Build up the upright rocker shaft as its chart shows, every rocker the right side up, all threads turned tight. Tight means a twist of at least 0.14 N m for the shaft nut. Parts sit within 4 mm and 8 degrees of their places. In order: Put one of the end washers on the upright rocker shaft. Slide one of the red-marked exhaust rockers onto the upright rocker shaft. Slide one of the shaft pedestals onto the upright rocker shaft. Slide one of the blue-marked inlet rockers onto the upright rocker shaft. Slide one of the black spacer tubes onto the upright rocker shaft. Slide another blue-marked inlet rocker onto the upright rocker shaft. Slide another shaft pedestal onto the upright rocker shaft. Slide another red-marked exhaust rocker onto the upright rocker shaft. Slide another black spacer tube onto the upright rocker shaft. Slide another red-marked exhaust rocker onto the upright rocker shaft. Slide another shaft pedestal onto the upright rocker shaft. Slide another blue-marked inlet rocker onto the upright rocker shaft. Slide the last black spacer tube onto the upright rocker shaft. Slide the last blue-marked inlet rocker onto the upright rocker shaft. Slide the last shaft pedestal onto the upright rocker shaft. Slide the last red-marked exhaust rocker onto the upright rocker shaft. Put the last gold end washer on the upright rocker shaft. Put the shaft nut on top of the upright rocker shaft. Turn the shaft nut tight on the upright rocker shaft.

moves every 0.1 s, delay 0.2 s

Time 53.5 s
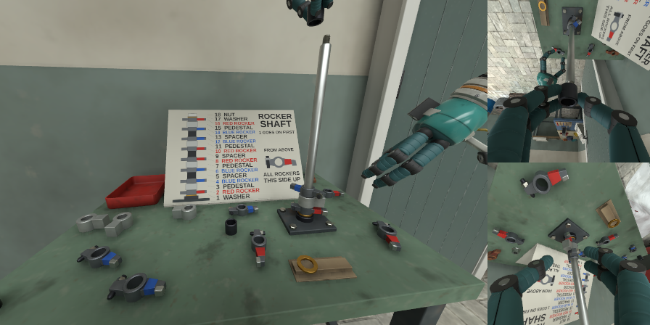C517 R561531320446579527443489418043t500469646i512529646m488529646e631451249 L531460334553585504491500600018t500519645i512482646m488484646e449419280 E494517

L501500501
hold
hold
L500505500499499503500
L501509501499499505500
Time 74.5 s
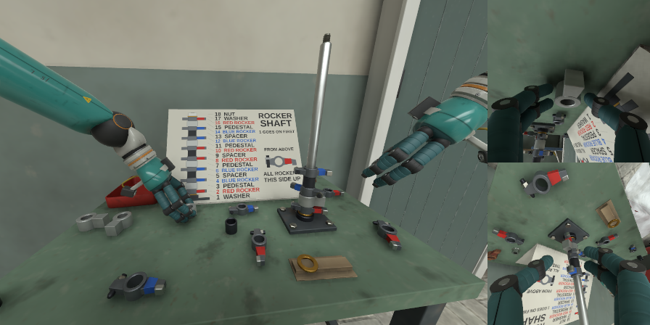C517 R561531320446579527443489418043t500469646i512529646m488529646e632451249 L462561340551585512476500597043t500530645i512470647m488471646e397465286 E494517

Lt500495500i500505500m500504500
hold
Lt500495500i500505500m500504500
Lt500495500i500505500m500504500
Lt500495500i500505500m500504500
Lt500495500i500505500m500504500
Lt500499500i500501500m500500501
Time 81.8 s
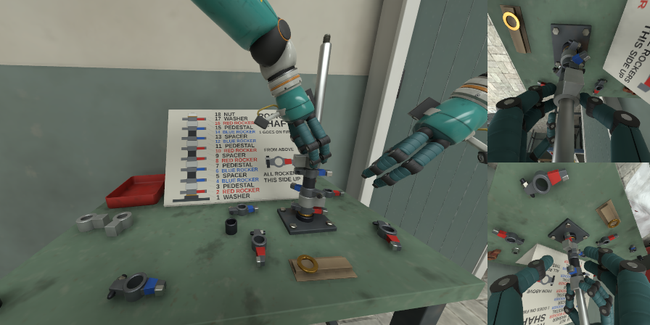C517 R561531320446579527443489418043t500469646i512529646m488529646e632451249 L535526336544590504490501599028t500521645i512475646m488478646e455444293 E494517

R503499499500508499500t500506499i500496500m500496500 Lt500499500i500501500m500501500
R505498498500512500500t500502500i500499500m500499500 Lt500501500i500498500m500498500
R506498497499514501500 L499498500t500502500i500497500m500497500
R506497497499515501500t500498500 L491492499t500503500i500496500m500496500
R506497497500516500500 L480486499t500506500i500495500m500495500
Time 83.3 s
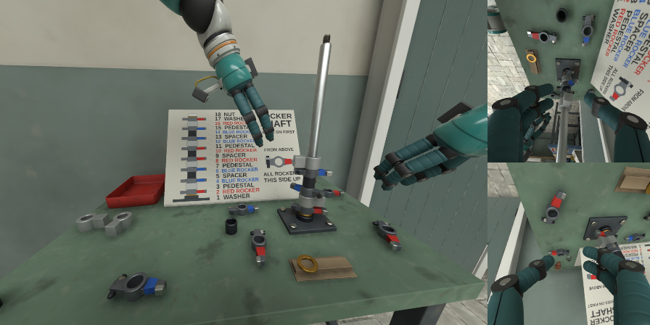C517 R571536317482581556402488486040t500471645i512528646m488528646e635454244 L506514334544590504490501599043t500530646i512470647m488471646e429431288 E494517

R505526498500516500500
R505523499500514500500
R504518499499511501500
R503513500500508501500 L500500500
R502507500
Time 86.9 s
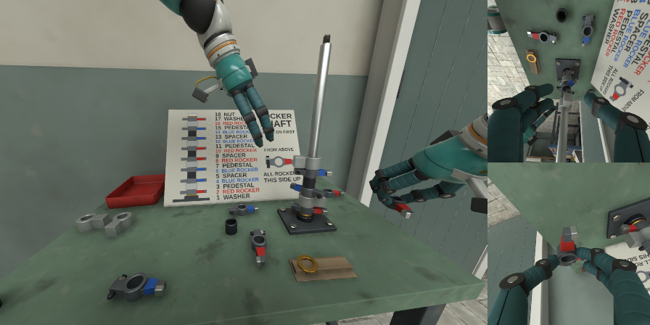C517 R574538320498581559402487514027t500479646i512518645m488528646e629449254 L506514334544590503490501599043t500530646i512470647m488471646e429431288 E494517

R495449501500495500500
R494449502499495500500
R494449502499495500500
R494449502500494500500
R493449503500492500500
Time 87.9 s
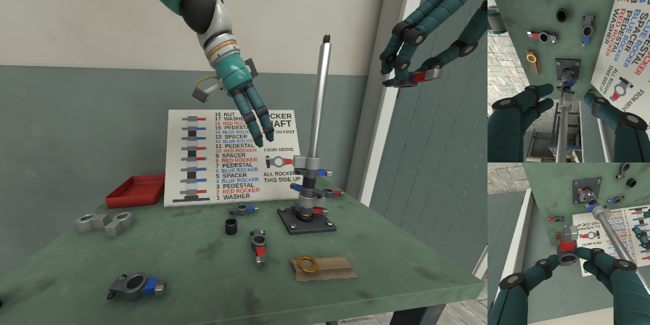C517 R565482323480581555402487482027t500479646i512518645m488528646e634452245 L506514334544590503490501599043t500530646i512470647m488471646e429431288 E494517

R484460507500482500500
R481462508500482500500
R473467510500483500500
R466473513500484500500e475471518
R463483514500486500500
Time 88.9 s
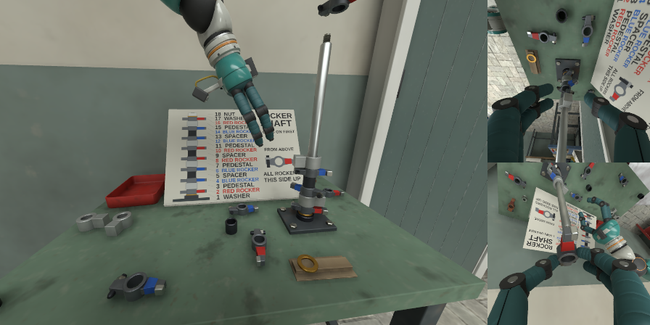C517 R537456333455581537424487436027t500479646i512518645m488528646e613427259 L506513334544590504490501599043t500530646i512470647m488471646e429431287 E494517

hold
hold
R500507499501500501500 L490504495500501499500t500498500i500503500m500502500
R500514499 L478508490t500496499i500504499
R500516499501500500500 L467512485500500499500t500498500i500502500
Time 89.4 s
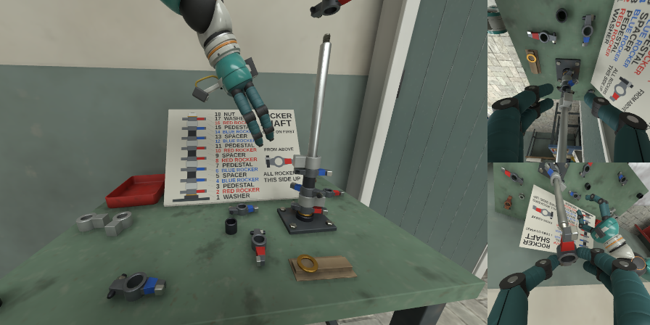C517 R536457333455581538424487436027t500479646i512518645m488528646e613428259 L504514333545589503491501600042t500530646i512471647m488471646e427431287 E494517

R500515499502500499500 L461514482t500495499i500504499m500503499
R500515499 L457516480500500499500t500500501i500500501m500501500
R500515499 L455517478500500499500t500501500i500499500
R500515499 L453517478500500499500e461503481
R500515500 L453517478500500499500t500501500e462505479
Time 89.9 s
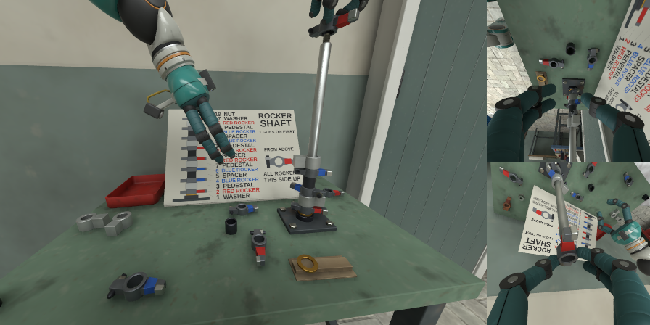C517 R536466333455580539424489436027t500479646i512518645m488528646e616430259 L483522323546589504490501600036t500527645i512474647m488473646e407431280 E494517

R500515500 L454517478500500499500e459512477
R500516500 L455517478500500499500e456519474
R500517500 L454517479500501499500e456523470
R500521500 L454518479500501499500e458526466
R500529500 L454517478500500499500e462525462
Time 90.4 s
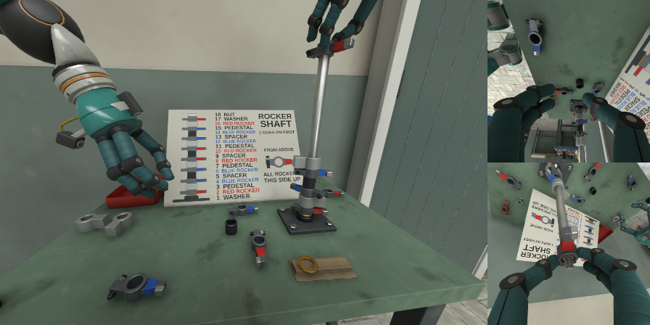C517 R536475333455580539424489436027t500479646i512518645m488528646e617432259 L458532310549587504491501600038t500528645i512473646m488473646e384439266 E494517

R500538500 L454517478500500499500e469519461
R500545500 L455517479500500498500e474518461
R501550500 L455518478e477518460
R500551500 L454517478500500499500e483512462
R500550500 L454517478e488507466
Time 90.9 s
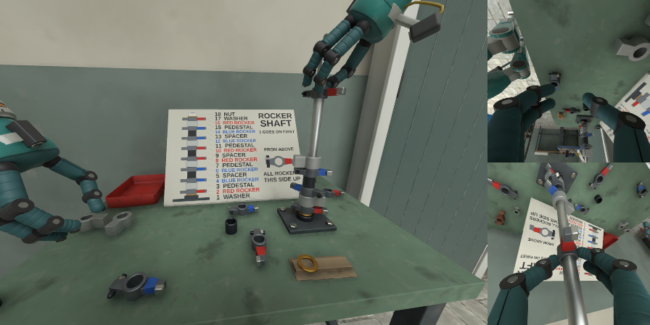C517 R536497333455580539424489436027t500479646i512518645m488528646e618436262 L432542298551586504491500600038t500528645i512473646m488473646e367451245 E494517

R500543500 L458516481500500499500
R500534500500499500500 L463514483
R500524500 L471512486500500499500
R500514500 L480508490
R501507499 L489504495
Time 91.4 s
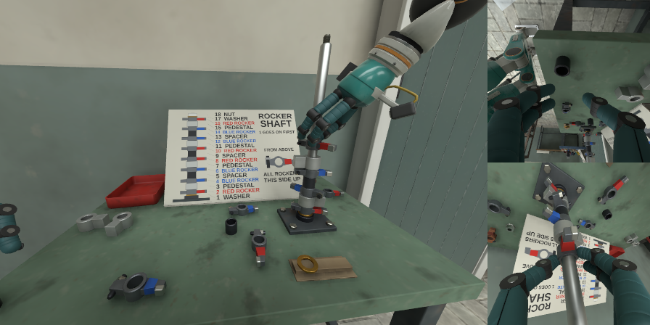C517 R536519333455580539425488435027t500479646i512518645m488528646e614438268 L411550288553585505490500600038t500528645i512473646m488473646e362454230 E494517

hold
L500500500
hold
Rt500500499i500488496 L501501500
Rt500500499i500496499 L505508500
Rt500500499i500501500m500501500 L509516500
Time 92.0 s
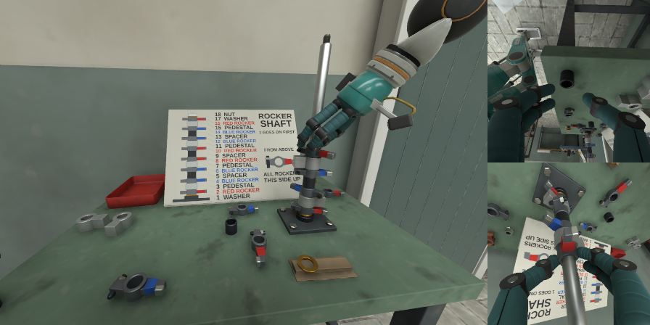C517 R536520333455580539424488435027t500479646i512518645m488528646e614438268 L408551286553585505491500600038t500528645i512473646m488473646e362454229 E494517

R500500501t500499500i500503500m500503500 L509518500
R501499500t500498500i500504500m500504500 L507517500
R507492494t500497500i500504500m500505500 L504515500
R515486487t500493500i500507501 L501512500
R525484479i500507501m500501500 L500506500
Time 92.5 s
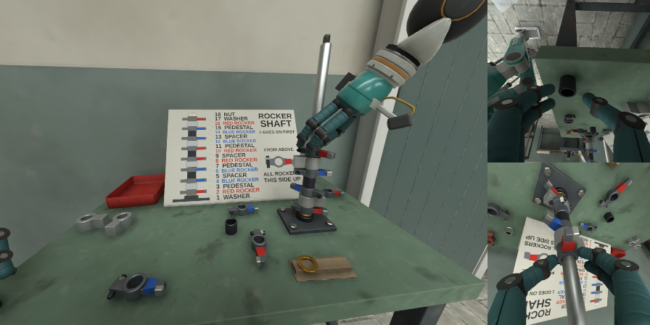C517 R536520332455580539424489435034t500475646i512521645m488531646e615438266 L412559286553585505491500600038t500528645i512473646m488473646e363457236 E494517

R532485473m500497500
R533486471m500496500
R530487473500500500500
R524489479
R518493485i500501500
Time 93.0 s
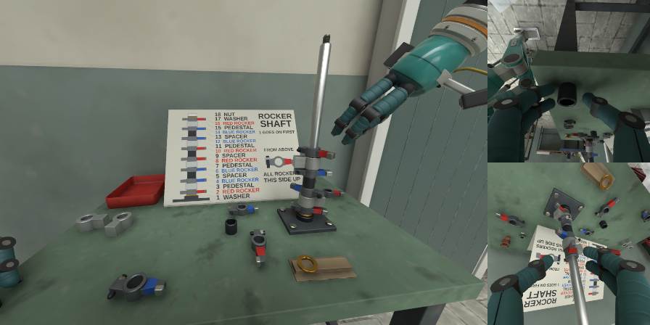C516 R551511319454580539425489435043t500469646i512528646m488530646e634453245 L412561286553585505490500600038t500528645i512473646m488473646e363457237 E494517

R509497492
hold
hold
hold
hold
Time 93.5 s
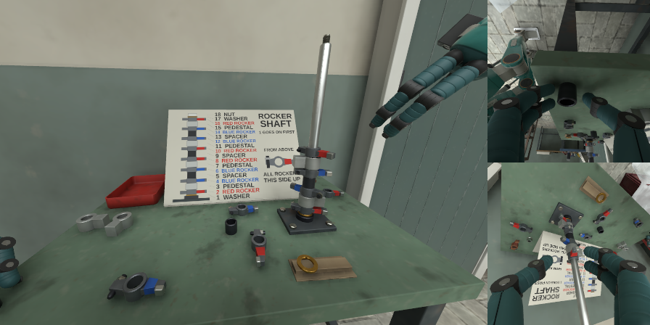C517 R557508314454580539425489435043t500469646i512529646m488530646e637460238 L412561286553585505490500600038t500528645i512473646m488473646e363457237 E494517

Lt500495500i500504500m500504500
hold
Lt500495500i500504500m500504500
Lt500495500i500504500m500504500
Lt500495500i500504500m500504500
Lt500495500i500504500m500504500
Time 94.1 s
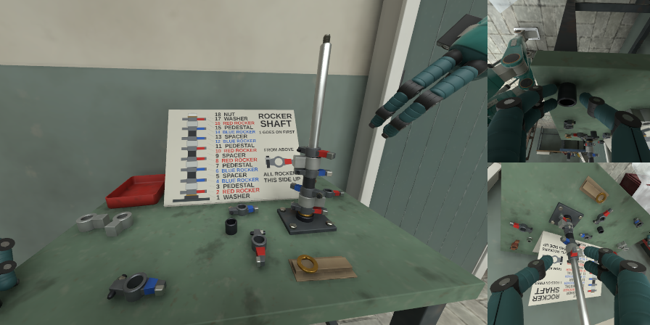C517 R557509314454580539425489435043t500469646i512529646m488530646e637460238 L412561286553585505491500600029t500523645i512477646m488477646e363457237 E494517

Lt500495500i500504500m500504500
Lt500501500i500499500m500504500
Lt500497499i500502500m500501500
Lt500492497i500505498m500504498
Lt500487495i500509497m500507497
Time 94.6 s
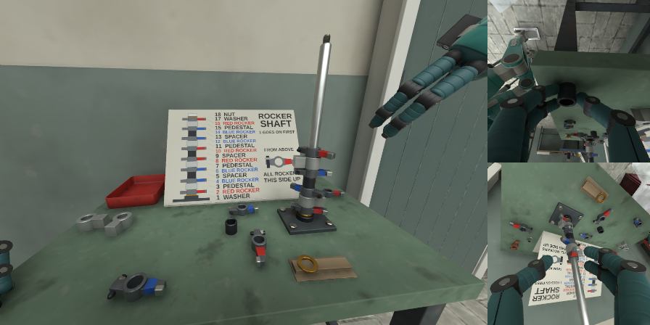C517 R557509314454580539425489435043t500469646i512529646m488530646e637460238 L412561286553585505491500600022t500519646i512479647m488482647e363457237 E494517

Lt500487495i500510497m500509497
Li500510497
Li500511497
L500495500
L500486500
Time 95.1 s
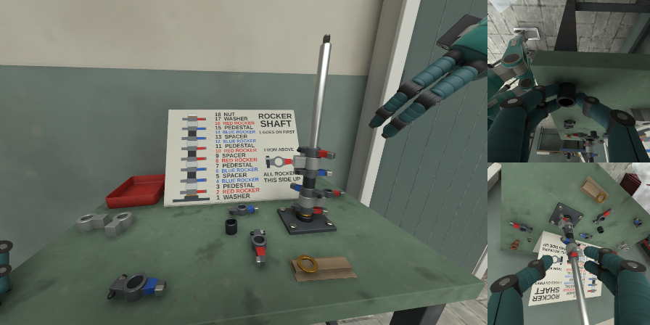C517 R557509314454580539425489435043t500469646i512529646m488530646e637460238 L412561286553585505491500600018t500517645i512480646m488483646e363457237 E494517

L504475502
L510466504
L520463507500499500500
R501500500 L531464512500498500500
L537465515500497500500
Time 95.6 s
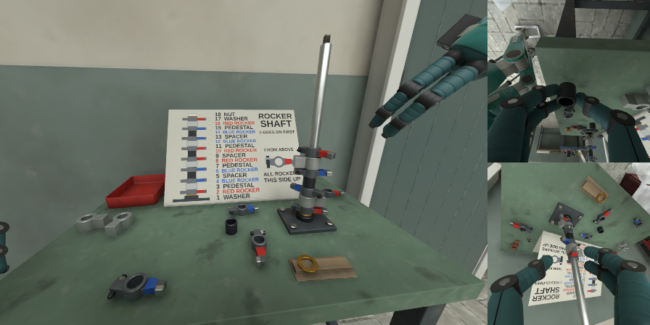C517 R557508314454580539425489435043t500469646i512529646m488530646e637460238 L415549288553585505490500600018t500517645i512480646m488483646e362454230 E494517

L539466515500497500500
L539466515500497500500
L539466515
L539466515500497499500
L539466516500497499500
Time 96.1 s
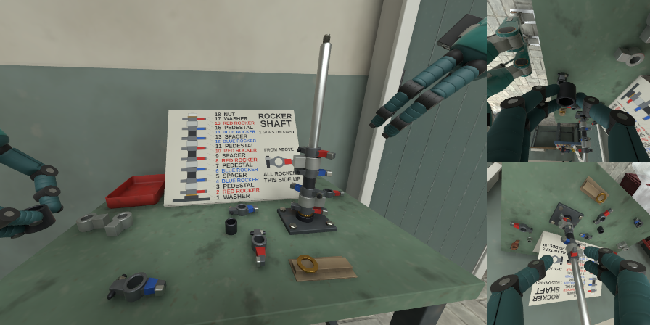C517 R558508314455580539425489435043t500469646i512529646m488530646e637460238 L435530296552585508485500599018t500517645i512480646m488483646e365450238 E494517

L539466515500497500500
L539465515500497500500
L539465515500497499500e520481527
L538466515500497499500
L538467515500497500500
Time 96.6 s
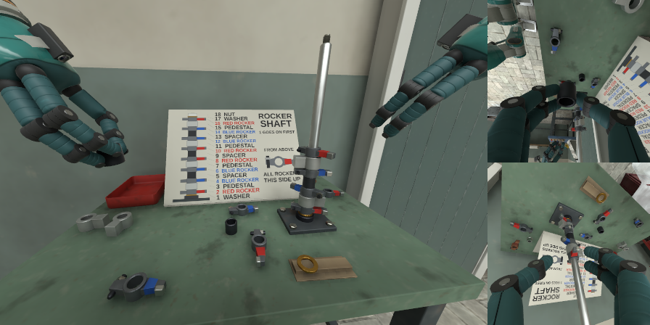C517 R558508314455580539425489435043t500469646i512529646m488530646e637460238 L457511304552585511480500598018t500517645i512480646m488483646e374442253 E494517

L539467516
L539466516500498500500
L539466515500497500500
L539466515500497499500e533479518
L539466515500497499500
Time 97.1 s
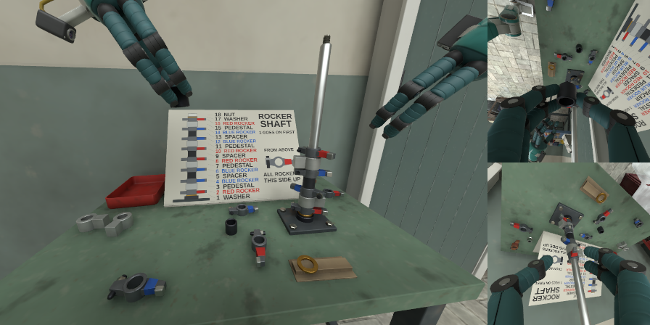C517 R558509314455580539424489435043t500469646i512529646m488530646e637460238 L478492313551585513475500597018t500517645i512480646m488483646e389432267 E494517

L539466515501497500500
L539466515501497500500
L539467515500497500500
L540468516500498500500
L542472517500498499500
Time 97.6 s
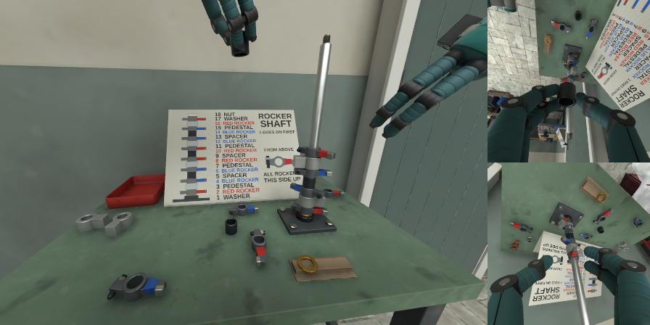C517 R558509314455580539424489435043t500469646i512529646m488530646e637460238 L500473322550585516470500595018t500517645i512480646m488483646e410422275 E494517

L545477518500497499500
L545484518
L542491517501498500500
L536496514
L528499511
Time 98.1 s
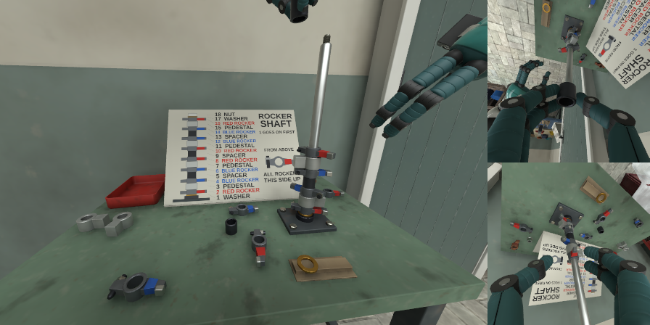C517 R558509314455580539424489435043t500469646i512529646m488530646e637460238 L524460331550585517467501594018t500517645i512480646m488483646e436420282 E494517

L517500507
L506500503
hold
L499500500500499500500
hold
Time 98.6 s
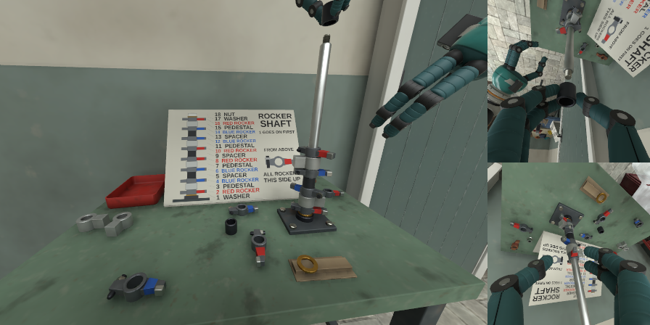C517 R558509314455580539425489435043t500469646i512529646m488530646e637460238 L535460335550585518466500594018t500517645i512480646m488483646e446422283 E494517

R500500500
L500502500499500501500t500489496i500512496m500507498
L500504500498500502500
L500506501497500504500
L501507501496500505500
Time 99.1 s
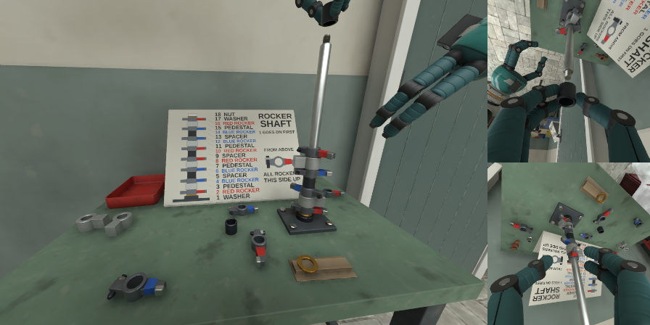C517 R558508314454580539425489435043t500469646i512529646m488530646e637460238 L534460335549586518465501594018t500517645i512480646m488483646e447422283 E494517

L501509501497500504500
L500511500498500502500
L500513500499500501500
L500514500
L500515500e497501501
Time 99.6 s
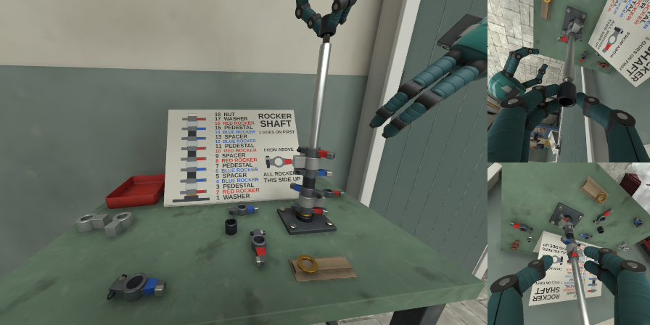C517 R558509314454580539425489435043t500469646i512529646m488530646e637460238 L534465336543589513465504594018t500517645i512480646m488483646e451425284 E494517

L500515500
L500514500
L500515500
L500519500
L500525500
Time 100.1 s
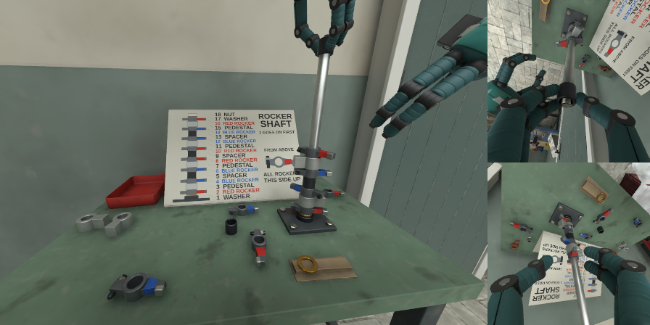C517 R558509314454580539425489435043t500469646i512529646m488530646e637460238 L535474336543589513465503594018t500517645i512480646m488483646e449427285 E494517

L500533500
L500542500
L500547499
L500549499
L500546500
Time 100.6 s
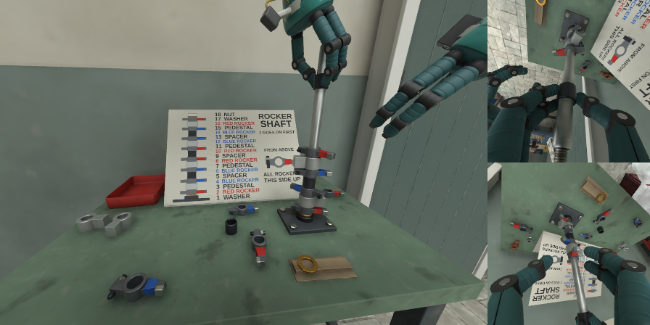C517 R558509314455580539425489435043t500469646i512529646m488530646e637460238 L535492336543589513465503594018t500517645i512480646m488483646e447433289 E494517

L500539500
L500528500
L500519499
L500511499
L500504500
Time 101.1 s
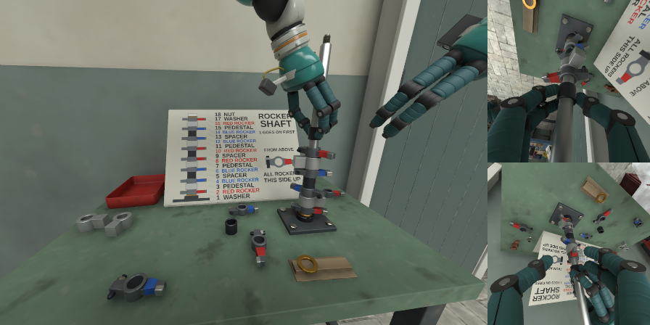C517 R558509314455580539425489435043t500469646i512529646m488530646e637460238 L535513336543589513465503594018t500517645i512480646m488483646e448441293 E494517

hold
hold
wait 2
Lt500495498i500506498m500503499
Lt500501500i500501500m500501500
Lt500501500i500498500m500498500
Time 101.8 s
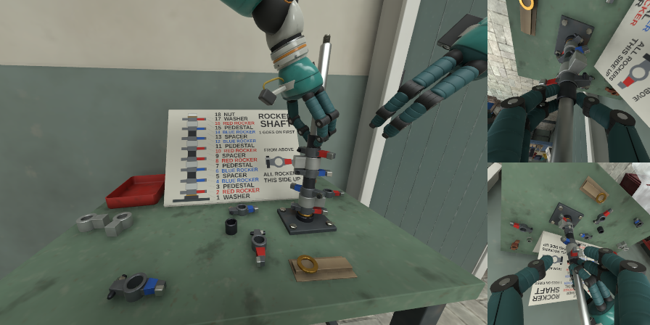C517 R558509314454580539425489435043t500469646i512529646m488530646e637460238 L535515336543590513465503594018t500517645i512480646m488483646e448442293 E494517

Lt500502500i500497500m500497500
Lt500503500i500496500m500496500
Lt500509500i500493500m500492500
Lt500510500i500493500m500491500
Lt500508500i500496500m500492500
